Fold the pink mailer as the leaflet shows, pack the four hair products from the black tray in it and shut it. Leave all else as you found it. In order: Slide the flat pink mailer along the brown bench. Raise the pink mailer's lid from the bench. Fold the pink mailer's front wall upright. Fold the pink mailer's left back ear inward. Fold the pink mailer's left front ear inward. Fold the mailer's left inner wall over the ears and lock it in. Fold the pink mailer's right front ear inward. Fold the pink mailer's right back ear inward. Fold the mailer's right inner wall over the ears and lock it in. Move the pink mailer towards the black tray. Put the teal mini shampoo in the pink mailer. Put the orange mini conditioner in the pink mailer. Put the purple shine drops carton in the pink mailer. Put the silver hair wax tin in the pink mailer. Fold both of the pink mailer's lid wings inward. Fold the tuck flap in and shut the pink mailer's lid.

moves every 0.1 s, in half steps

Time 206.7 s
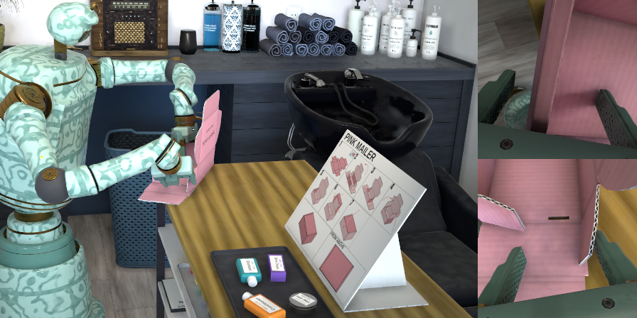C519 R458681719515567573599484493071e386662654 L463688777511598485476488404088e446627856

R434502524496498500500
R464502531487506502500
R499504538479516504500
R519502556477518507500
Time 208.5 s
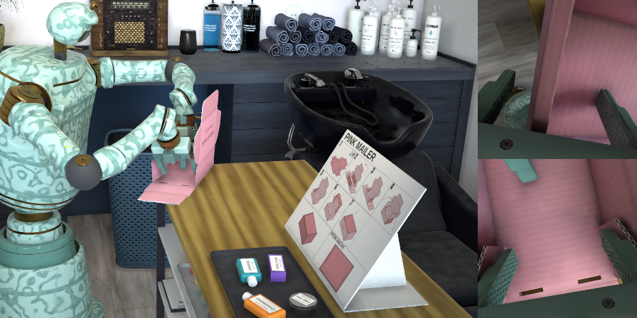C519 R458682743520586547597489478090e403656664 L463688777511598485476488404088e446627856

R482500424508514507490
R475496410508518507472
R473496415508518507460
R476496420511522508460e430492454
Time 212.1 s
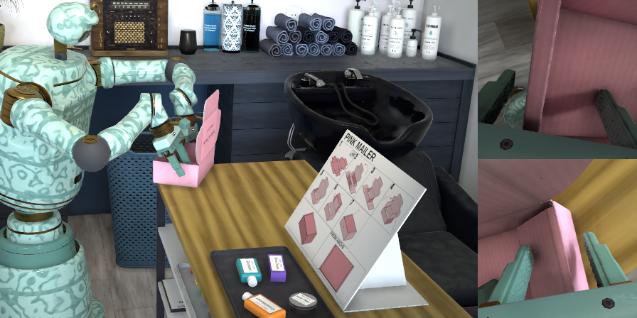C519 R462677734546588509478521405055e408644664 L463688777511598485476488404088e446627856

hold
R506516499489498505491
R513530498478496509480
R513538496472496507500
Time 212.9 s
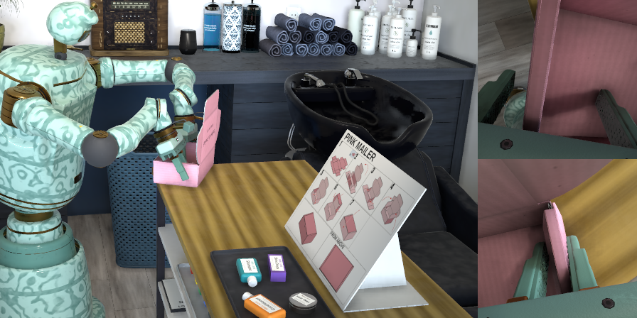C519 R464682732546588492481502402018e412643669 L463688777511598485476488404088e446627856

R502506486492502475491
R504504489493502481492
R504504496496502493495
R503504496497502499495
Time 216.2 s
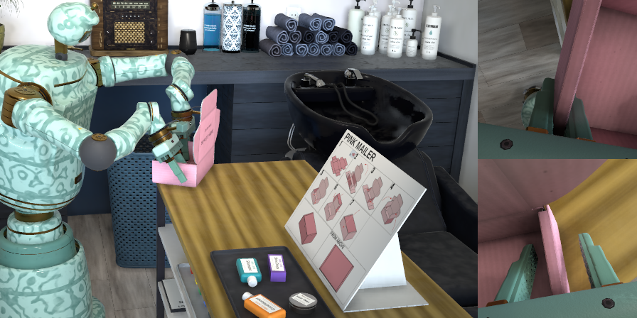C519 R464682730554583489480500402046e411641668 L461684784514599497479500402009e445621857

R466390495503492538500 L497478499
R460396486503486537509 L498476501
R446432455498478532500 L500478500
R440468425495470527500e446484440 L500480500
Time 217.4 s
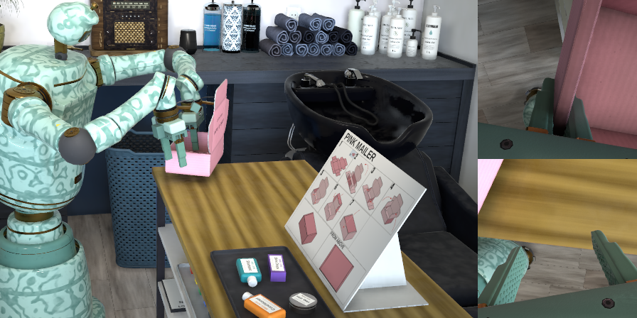C519 R457662708518598508556496417071e401637656 L468677789513599498483500401009e443617861

R523512471499450503500e505534511 L521498514498496501500
R523514471499450503500 L519500515498496501500
R524514472499450503500 L521500516499496498500
R522512473499450503504 L521498516499496498500
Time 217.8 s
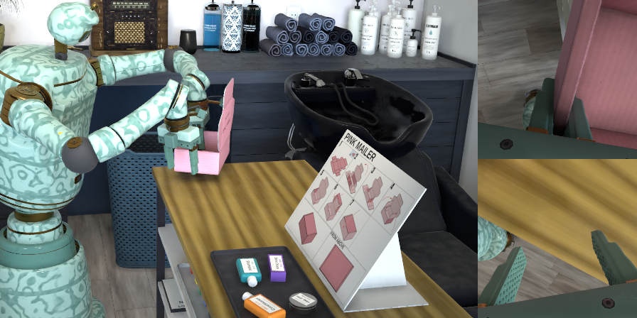C519 R464666701511598514586498450071e402643659 L474677793514599498486500401009e443618863

R522512473499448503500 L519498515500496500500
R524512472499448503500e514500515 L519500515500496500500
R523512471499450503500e514488511 L521500516500496500500
R521510474498454501500e515488513 L519498515500496500500
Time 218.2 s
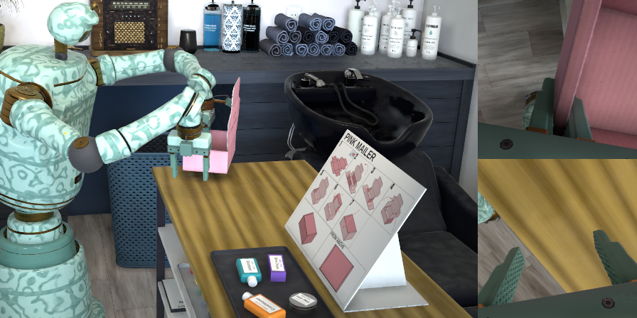C519 R469669695502599517599500487075e406643662 L479677796513599499489500401009e442618864

R513506485500472500500 L511498508
R504502494499490498500
hold
R498498501
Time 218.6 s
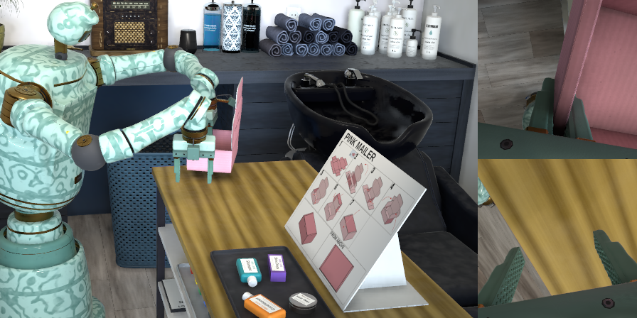C519 R471670692500599517600500500075e407642663 L480677798513599499490500400009e442618864

hold
hold
R498498501 L498498501
R496494502 L496498502
hold
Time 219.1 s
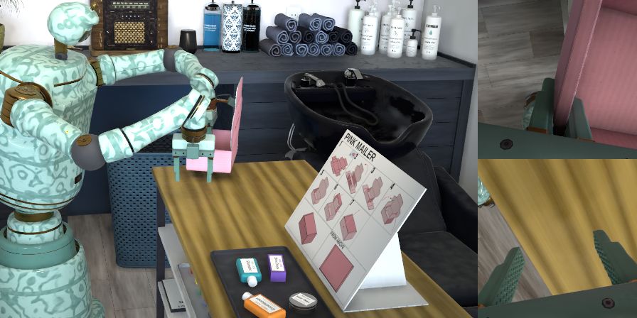C519 R471669693500599517600500500075e407642663 L480677798513599499490500400009e442618864

hold
hold
hold
B501496501
B503489502
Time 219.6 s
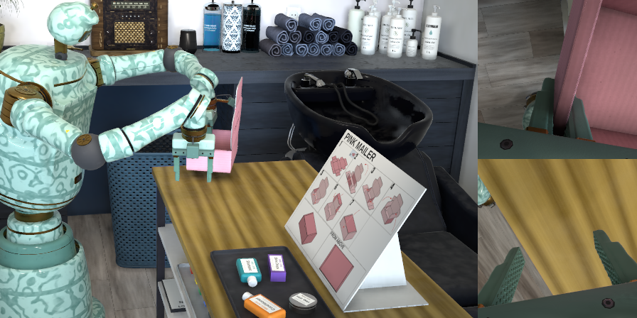C519 R471669692500599516600500500075e407642662 L480677797513599499490500400009e442618864

B506481504
B508474505
B510467506
B512461507
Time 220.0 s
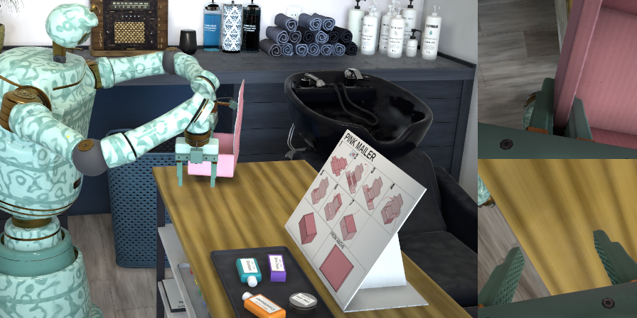C519 R474669681500599516600500501075e410642652 L481677786513599499492500400009e442618854

B514456508
B515451509
B517445510
B518441511
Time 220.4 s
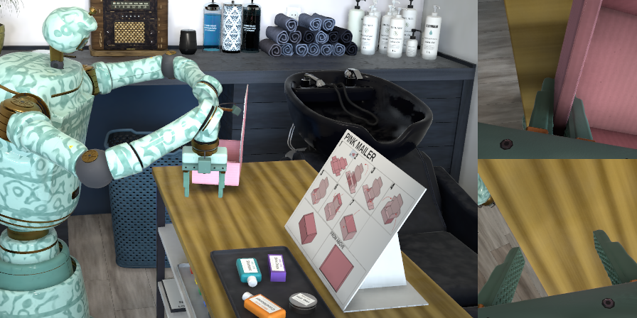C519 R480669661500599516600500504075e416642632 L484677767514599499495500400009e443618834

B519439511
B520436512
B521434512
B521433512
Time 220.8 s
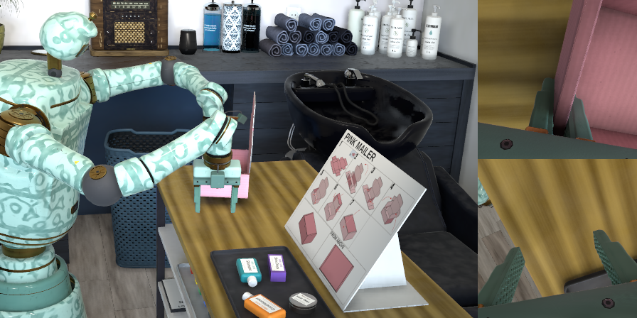C519 R488669637499599517600500508075e426642605 L489677742514599500499500400009e445618809

B521433512
B520434512
B520436512
B519438512
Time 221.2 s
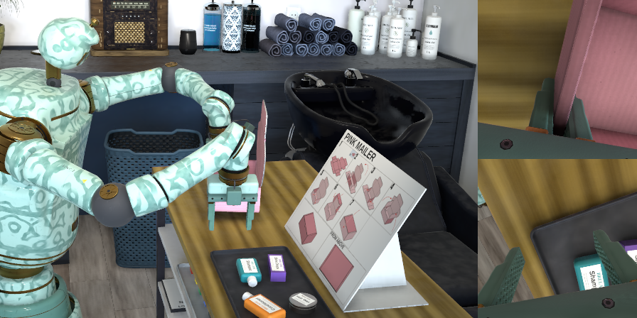C519 R498669612498599517599500512075e436642578 L494677718514599501502500400009e448618782

B518441511
B517445510
B516450509
B514455508
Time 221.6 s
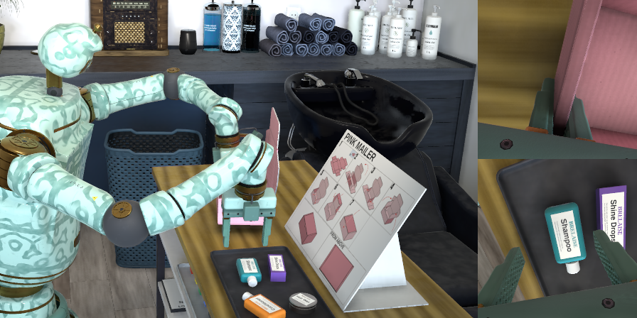C519 R506669593498599517599500515075e446642556 L499677698513599501505500400009e451618760

B512460507
B510467506
B508474505
B506480504
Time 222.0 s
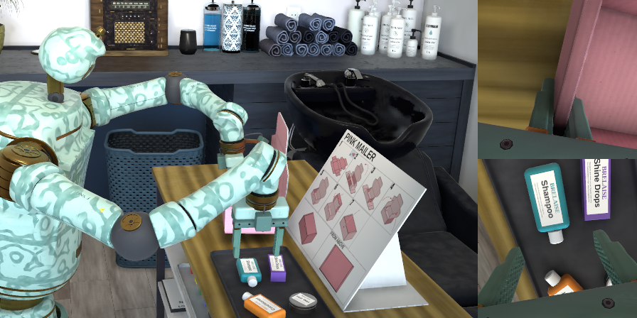C519 R511669582497599517599500516075e452642543 L502677687513599501507500400009e454618747

B504487503
hold
hold
hold
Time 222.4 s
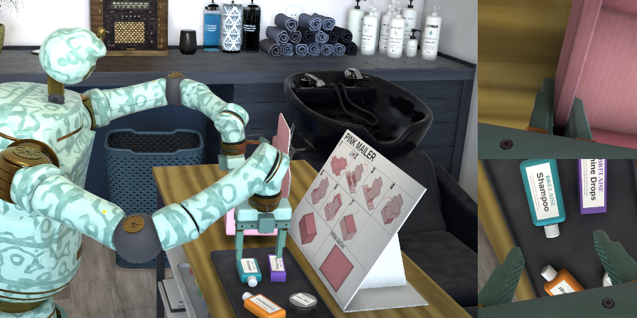C519 R512669580497599516599500517075e454642540 L503677685513599501508500400009e454618744

hold
hold
hold
hold
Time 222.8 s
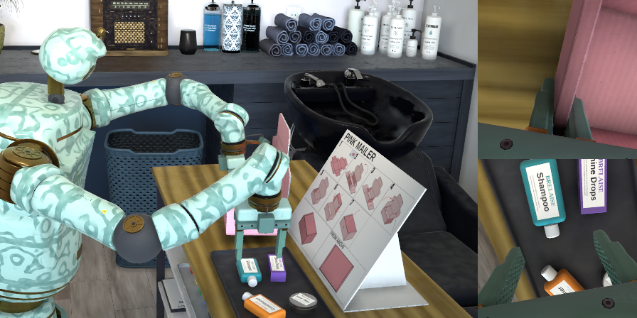C519 R512669580497599516599500517075e454642540 L503677685513599501508500400009e454618744

R489514532500502500497 L495518498500502500507
R483530564500504500500 L490536498
R480536577500506500500 L493536499
R479536571502504499497 L496524500
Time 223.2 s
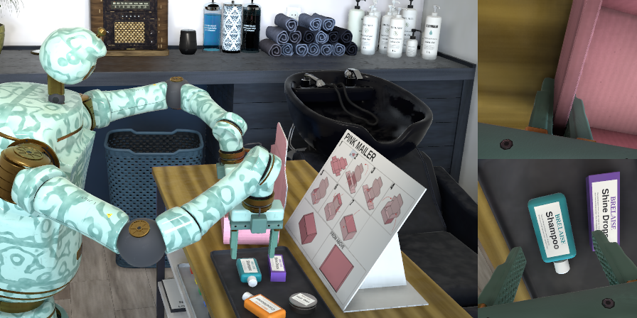C519 R508676593498599516599500514069e455646543 L502684685513599501507500400009e454621744

R485540541502502499500 L497510499
R495544512501502502497
R498540501501500502500e493534508 L500500500500502500500
R500530500500500500497
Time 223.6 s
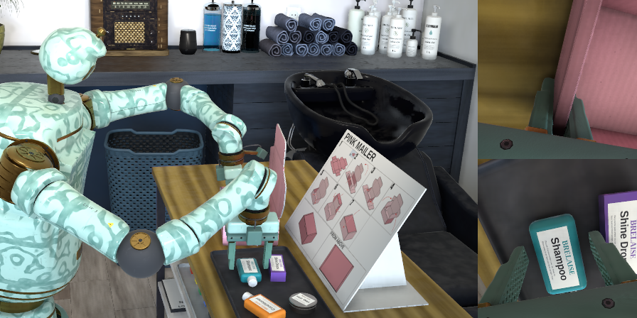C519 R507685597497598517599500513063e454653546 L502685685514599501506500400009e454622745

R500516500
hold
hold
R497498499500500500497 L497500499500500500524
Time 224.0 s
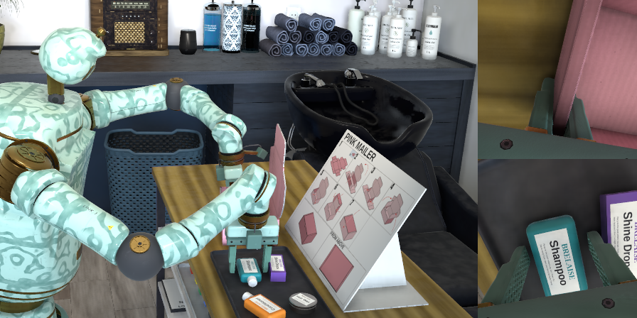C519 R507686597498599517599500513060e454655546 L502685685514599500506500400009e454622745

hold
R500498500500500500497
hold
R498498501502500499497
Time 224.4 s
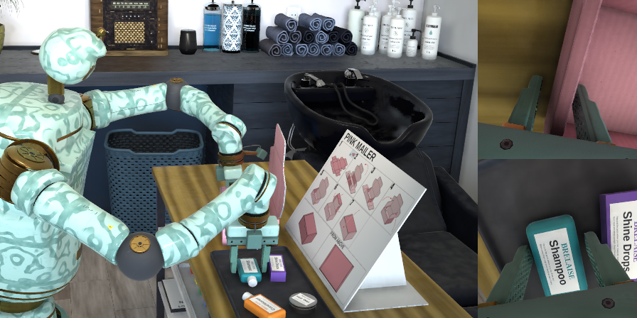C519 R507686597498599517599500513054e454654546 L502685685514599500506500400033e454622745

hold
R497498499500500500497
hold
R500500500500500500497
